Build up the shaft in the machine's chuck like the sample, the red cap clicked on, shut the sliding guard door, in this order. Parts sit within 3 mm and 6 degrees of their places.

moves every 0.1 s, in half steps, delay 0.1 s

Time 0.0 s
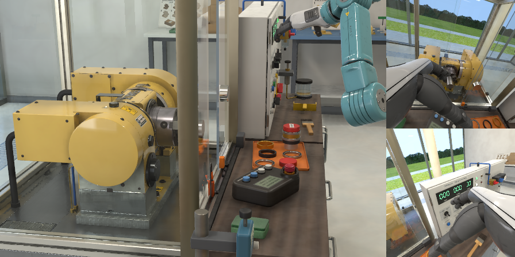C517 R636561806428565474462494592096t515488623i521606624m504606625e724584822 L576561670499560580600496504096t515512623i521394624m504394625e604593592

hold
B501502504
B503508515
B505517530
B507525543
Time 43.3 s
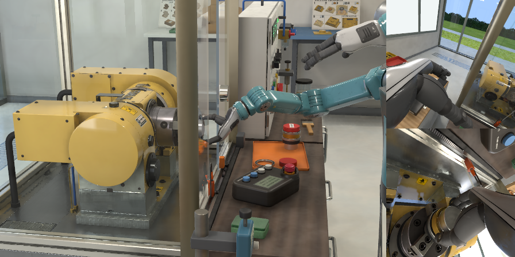C517 R504641708402500519487576437058t516511624i521583625m504584625e608634755 L575561575460560569585496552096t515512623i521394624m504394625e638593521

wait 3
R499500501t500516498i500490499m500494499
Rt499500500i500499500m500499500
R500500500t500499500i500501500m500501500
Rt500499500i500502500m500502500
Rt500499500i500502500m500502500
R503500500t500498500i500502500m500503500
R520500497t500490500i500508500m500508500
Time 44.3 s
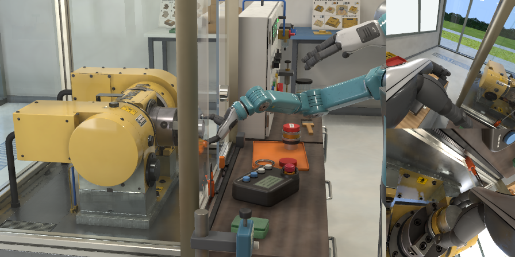C517 R503641708402500519487576437063t516508624i521586625m504586625e608634754 L576561576460560569585496552096t515512623i521394624m504394625e638593521

R541500493500500497500t499490500i500509500m500509500e516502518
R568502491500500494500t499493500i500507500m500506500e524502529
R585504494498500490500t499498500i500501500m500501500e531502536
R581506506497500477500
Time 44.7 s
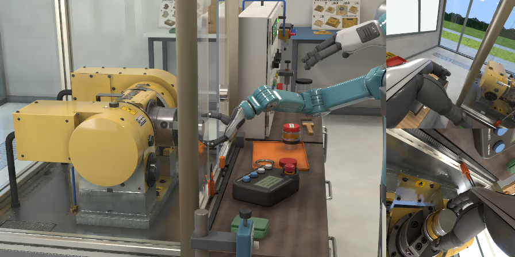C517 R511641707402501519489577437081t516499625i521595625m504595625e611634758 L576561575460560569585496552096t515512623i521394624m504394625e638593521

R565508519495500468500
R554510528494498463500
R550512532494498460500
R547512535494498460500
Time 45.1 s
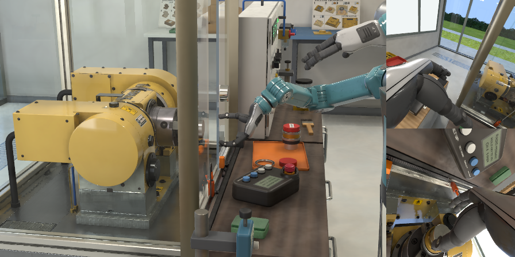C517 R526643710404521518504575435080t515499625i521594626m504594625e616631765 L576561575460560569585496552096t515512623i521394624m504394625e638593521

R543514536495498462500
R540516539494498463500
R539516541493498462500
R539516541494500460500
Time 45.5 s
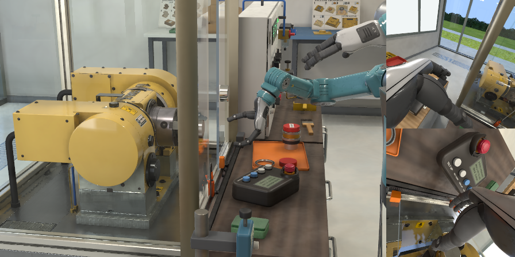C517 R536647717413547515525569432080t515499625i521594626m504594625e619627770 L576561575460560569585496552096t515512623i521394624m504394625e638593521

R537516542495500462500
R537520542495498462500
R536520544494498463500
R534520542494498463500
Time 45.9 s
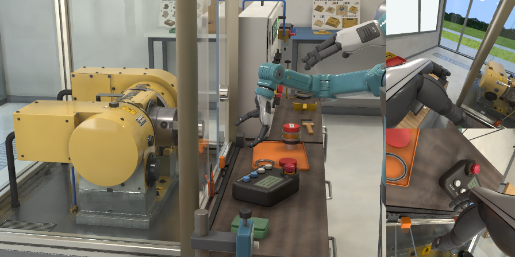C517 R545652726429570512543556430080t515499625i521594626m504594625e621624773 L576561575460560569585496552096t515512623i521394624m504394625e638593521

R532522542495500462500
R532524542495500462500
R530526544495498462500
R530528544495498462500
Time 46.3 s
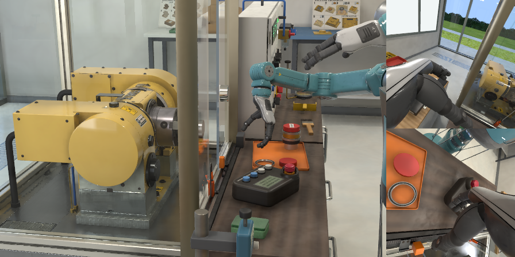C517 R553657735451587508557539428080t515499625i521594626m504594625e621623774 L576561575460560569585496552096t515512623i521394624m504394625e638593521

R529528542495498462500
R527530541495500462500e487496490
R526534539494500463500e486488492
R526538539495498465500e482484490
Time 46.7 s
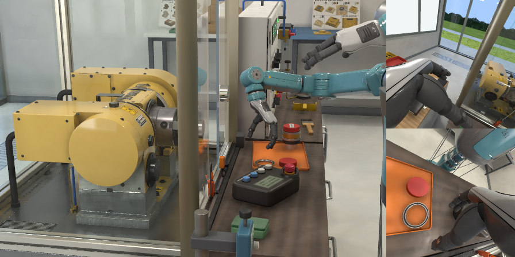C517 R560663744477597503566518428080t515499625i521594626m504594625e619622772 L576561576460560569585496552096t515512623i521394624m504394625e638593521

R523540537497498469500e480486489
R517540528498500479500e484494490
R510536518500500489500e493502493
R506522508
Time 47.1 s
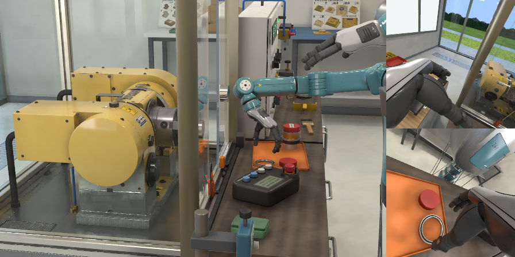C517 R566672751498600500569501428080t515499625i521594626m504594625e616620770 L575561575460560569585496552096t515512623i521394624m504394625e638592521

hold
hold
hold
R499516501
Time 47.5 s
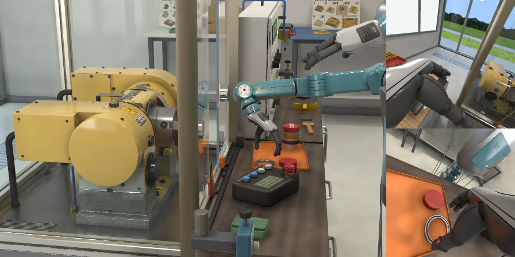C517 R567675752500600500569500428080t515499625i521594626m504594625e616620770 L576561575460560569585496552096t515512623i521394624m504394625e638593521

R499534501t500507501i500496501m500497500
R499544499t500501500i500498500m500498500
R499542499t500505500i500497500
R500534500t500512500i500492500m500496500
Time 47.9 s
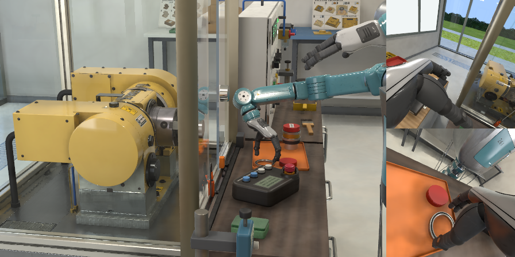C517 R566682752500600500569500428074t515502625i521591626m504592625e615623768 L576561576460560569585496552096t515512623i521394624m504394625e638593521

R501524501t499500500i500501500m500499500
R500512500t500496500m500501500
Rt500493499
Rt500496499
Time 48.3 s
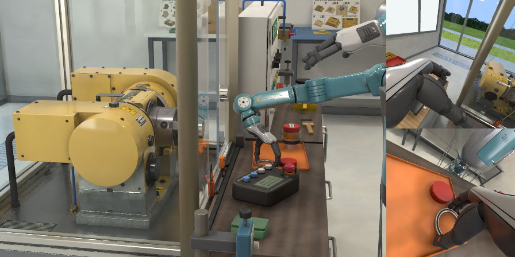C517 R567686752500600500569500428073t515503625i521591626m504591625e615625767 L576561576460560569585496552096t515512623i521394624m504394625e638593521

R500502500t500499499
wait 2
R500500500500502500500t500504500i500499499m500497500
R500500500500504500500t500507500i500494499m500492500
Ri500490499m500490500
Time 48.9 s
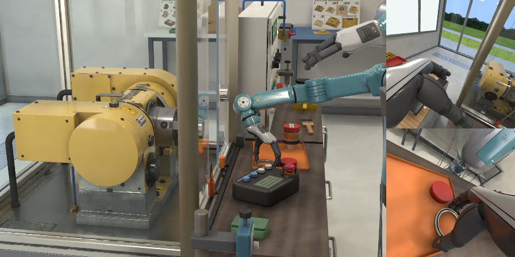C517 R567686752500600500569500428075t515502624i521592626m504592625e615625767 L576561575460560569585496552096t515512623i521394624m504394625e638593521

Rt500506500i500494500m500495500
Rt500503500i500499500m501500500
Rt501519499i500491500m500495499
Rt502535495i499480498m500489498
R499498499t503545490i499472496m500484498
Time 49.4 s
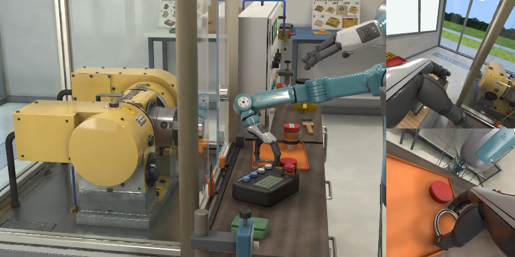C517 R567686752500600500568500427065t516507624i521585625m504588625e615625767 L576561575460560569585496552096t515512623i521394624m504394625e638593521

R497480497t502541491i499474496
R496460493501502504500t502539491m501483497
R493450487503502514500m501484498
R490446482503500523500t498473505i500519502m500506501
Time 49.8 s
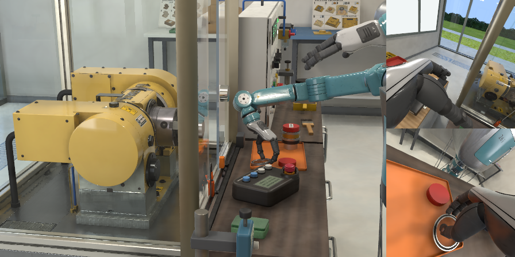C517 R566682751499600501568501426016t517539619i521564623m504575624e615623769 L576561575460560569585496552096t515512623i521394624m504394625e638593521

R490456482502500524500t497465508i500526503m500510503
R491472486502500518500t498469507i500523503
R496486493t499488501i500505500
R497496497500500503500i500497500m500501500
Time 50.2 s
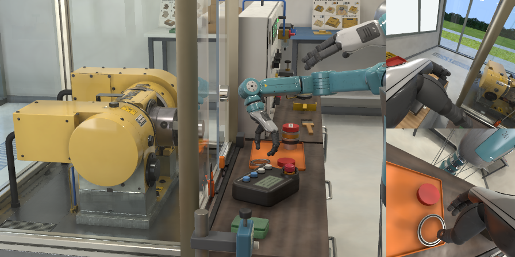C517 R564673748484599503566513426053t515515625i521585625m504581625e620620774 L576561575460560569585496552096t515512623i521394624m504394625e638593521

R500500500
hold
hold
hold
R499502501499506496500t500497500i500502500m500503500
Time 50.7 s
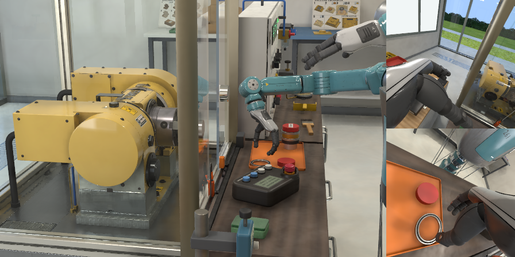C517 R563672748483598503566514426054t515512624i521582625m504582625e621619774 L576561575460560569585496552096t515512623i521394624m504394625e638593521

R497502503497512492500t500492500i500508500m500508500
R496502504496518487500t500490500i500510500m500510500
R496502504496522484500
R496504504497524483500
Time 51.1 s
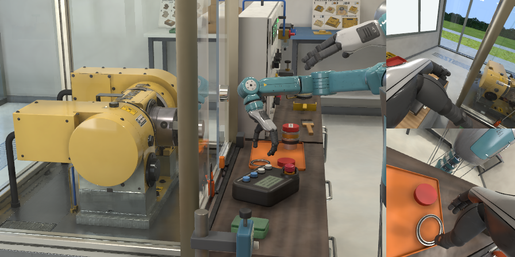C517 R563672748488599502561509421067t515506624i521588626m504588626e619620773 L576561575460560569585496552096t515512623i521394624m504394625e638593521

R494504506496522484500
R492508511497514489500
R490512516499506496500
hold
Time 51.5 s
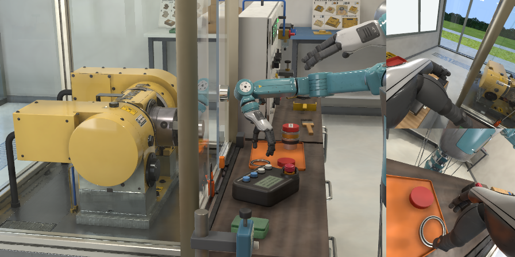C517 R562673750499600500549500413075t515502624i521592625m504592625e616621770 L576561575460560569585496552096t515512623i521394624m504394625e638593521

R499502504500500500500
hold
hold
hold
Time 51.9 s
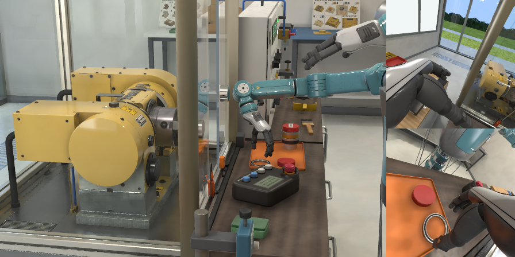C517 R562675751500600500548500413075t515502624i521592625m504592625e615621769 L576561575460560569585496552096t515512623i521394624m504394625e638593521

R500518500
R500534500
R500544500
R500542500
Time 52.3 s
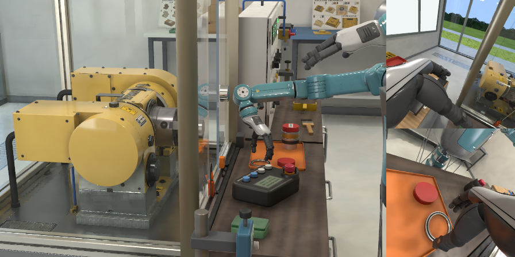C517 R562679751500600500549500413075t515502624i521592625m504592625e615622769 L576561576460560569585496552096t515512623i521394624m504394625e638593521

R500534500
R500524500
R501516501
Rm499501501
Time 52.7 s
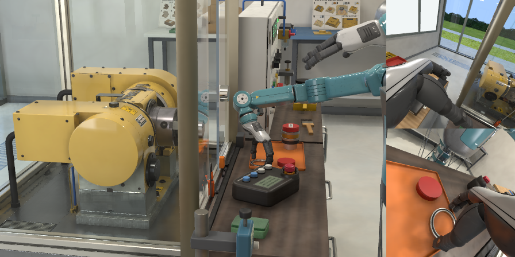C517 R562684751500600499549499413074t515502624i521592625m505591624e614625767 L576561575460560569585496552096t515512623i521394624m504394625e638592521

R500514503
hold
Ri501500500m499502502
R499500501
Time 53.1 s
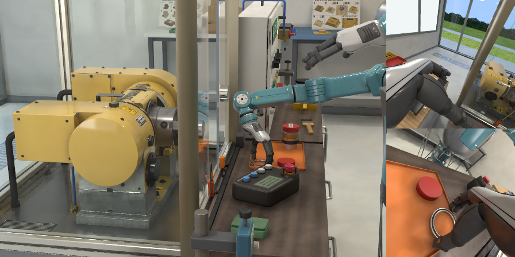C517 R562684751500600498549498413075t515502624i521592625m505591624e614625767 L576561575460560569585496552096t515512623i521394624m504394625e638593521

R500478503
R500458500
R500448500
R500460500m500499499
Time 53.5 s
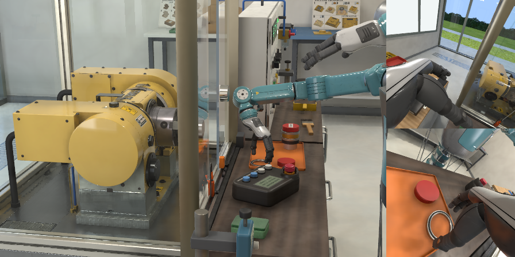C517 R562679751500600500549500413076t515502624i521592625m504593626e615623768 L576561576460560569585496552096t515512623i521394624m504394625e638593521

R500480500
hold
hold
hold
R500500511500508500500t500496500i500504500m500504500
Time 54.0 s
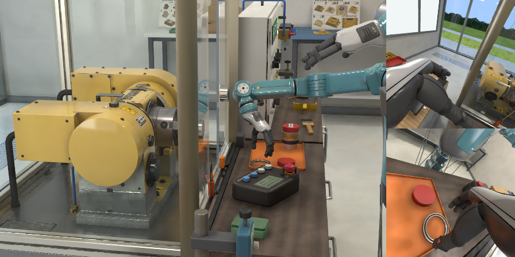C517 R562675751500600500549500413075t515502624i522592625m504592625e615621769 L576561575460560569585496552096t515512623i521394624m504394625e638593521

R502502521500516500500
R502504530500524500500
R500506534500530500500
R500510537500532500500
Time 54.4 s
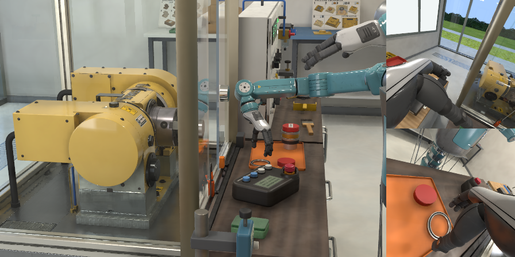C517 R562675755500600500539500408082t515498624i522595625m504596625e618621771 L576561576460560569585496552096t515512623i521394624m504394625e638593521

R500512537500534500500
R502516533500534500500
R503520528500530500500
R502528521500522500500
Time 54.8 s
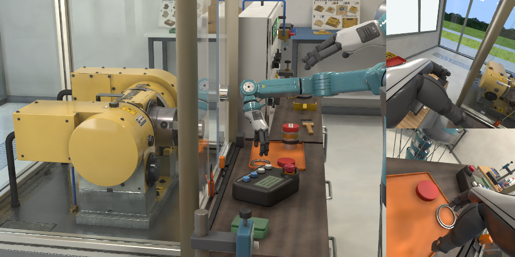C517 R562677762500600500515500401083t515498624i522596625m504596625e622621775 L576561575460560569585496552096t515512623i521394624m504394625e638593521

R500534514500516500500
R500532506
R500524503
R503514511
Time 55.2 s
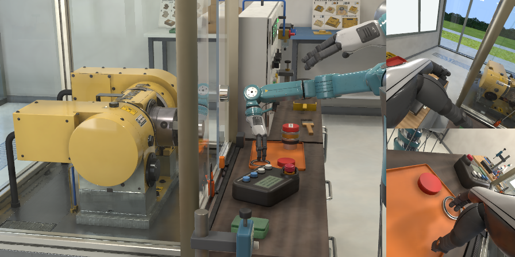C517 R562684766501600500503500400083t515498624i522596625m504596625e624623775 L576561575460560569585496552096t515512623i521394624m504394625e638593521

R509506523
R512500531
R513500532
R510500530
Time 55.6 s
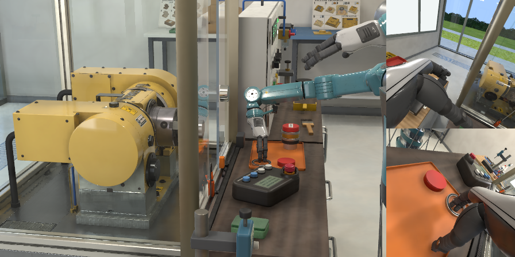C517 R564686770500600500503500400083t515498624i521596625m504596625e624624775 L576561575460560569585496552096t515512623i521394624m504394625e638593521

R509496525
R504480507
R500466483
R497460449
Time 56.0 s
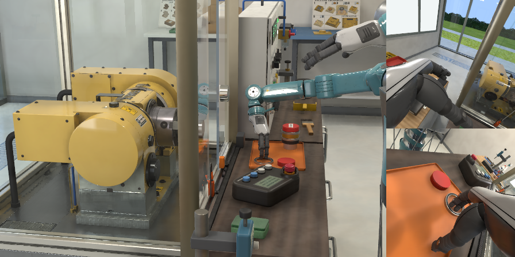C517 R565684774500600500503500400083t515498624i521596625m504596625e625623776 L576561576460560569585496552096t515512623i521394624m504394625e638593521

R494464427
R495476431
R497488449
R500498475
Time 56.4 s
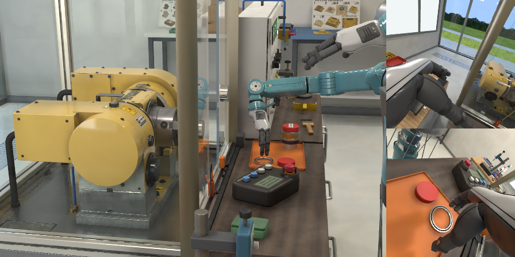C517 R564677762500600501504501400083t515498624i521596625m504596625e629621779 L576561575460560569585496552096t515512623i521394624m504394625e638593521

R500500492
hold
R500500500
hold
R503506497
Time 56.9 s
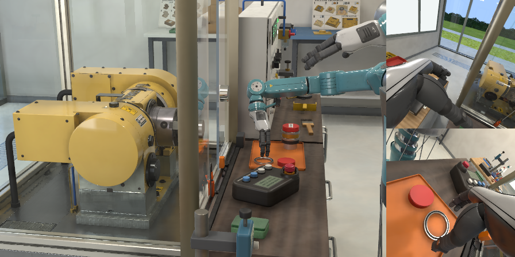C517 R564676758500600500503500400083t515498624i521596625m504596625e629621779 L576561575460560569585496552096t515512623i521394624m504394625e638593521

R506516494
R507528496
R506538497
R501538499
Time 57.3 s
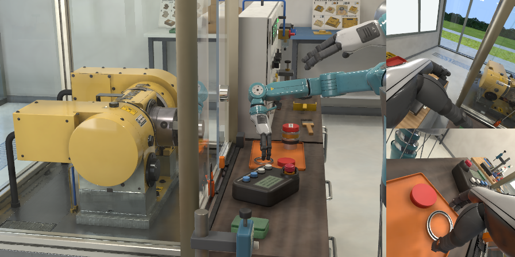C517 R565680757500600500503500400083t515498624i521596625m504596625e630622779 L576561575460560569585496552096t515512623i521394624m504394625e638593521

R500530500
R500516500
R500508500
hold
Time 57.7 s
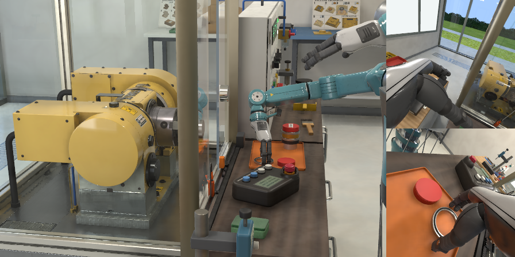C517 R565686757500600500503500400083t515498624i521596625m504596625e629624778 L576561575460560569585496552096t515512623i521394624m504394625e638593521

hold
R500500500500498500500t500503500i500497500m500497500
R500500500500496500500t500509500i500492500m500491500
Rt500512500i500488500m500488500
Rt500511500i500488500m500488500
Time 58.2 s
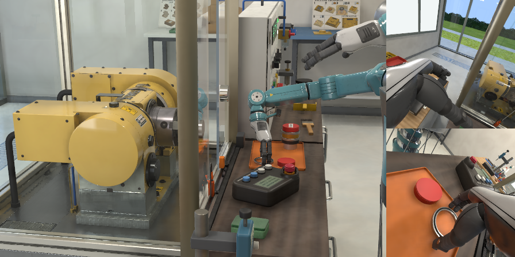C517 R565686757500600500505500400073t515503624i521591625m504591625e629624778 L576561575460560569585496552096t515512623i521394624m504394625e638593521

Rt501509500i499495500m500498500
Rt502526498i499486500m501495500
Rt503542492i499476497m501490498
R499498499t503543491i499473497m501487498
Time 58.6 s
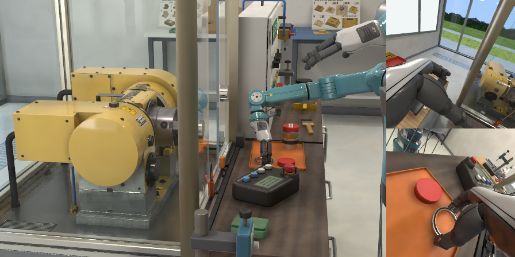C517 R565686757500600500505500400065t515507624i521587626m504587625e629624777 L576561576460560569585496552096t515512623i521394624m504394625e638593521

R497480494t503544489i499469495m500483497
R494456489501500501500
R486434478506498508500t503542489i499470495
R481426468509494514500t503539491i499472496m501485498
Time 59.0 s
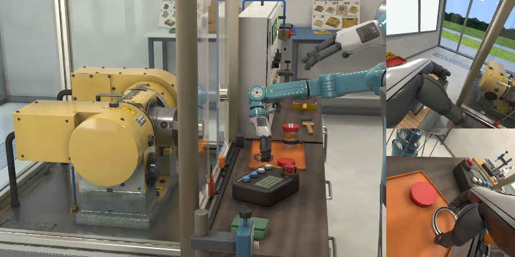C517 R564680756499600501505501400064t515509625i521587626m503587625e629623778 L576561576460560569585496552096t515512623i521394624m504394625e638593521

R483440469507494515500t502535493i499476497m501487498
R490464479506496514500t502530495i499479498m501488498
R496486490503498508500t501527497i499482499m501490499
R500496497t501524497i500483499m501491499
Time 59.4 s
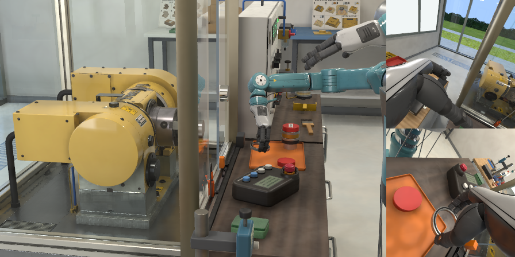C517 R561669750489599506508507401064t515508624i521587625m504587625e630619780 L576561575460560569585496552096t515512623i521394624m504394625e638593521

Rt501522498i500485499
Rt501524497i499484499
R500500500t501530496i499480498m500489499
R496492493503498503500t502536493i499476497m500487498
R490480482504496507500t502538493i499475497
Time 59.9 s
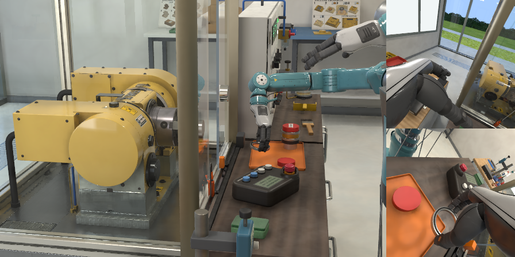C517 R561669750488599506509507401064t515507624i522587625m504587625e630619780 L576561575460560569585496552096t515512623i521394624m504394625e638593521

R484472470509494514500
R480470463513492524500t503537493
R477472458517490531500
R477474455517488534500t503535493i499477497
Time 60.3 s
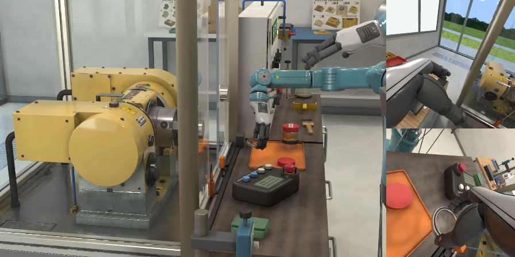C517 R557664745478597512512515402064t514508624i522586625m504587625e630617780 L576561575460560569585496552096t515512623i521394624m504394625e638593521

R477474455517488534500t503534494m501488498
R477476455517488534500
R474478455517488534500t503532495i499479498e490492496
R474478455517488534500t503530495i499480498m500489498
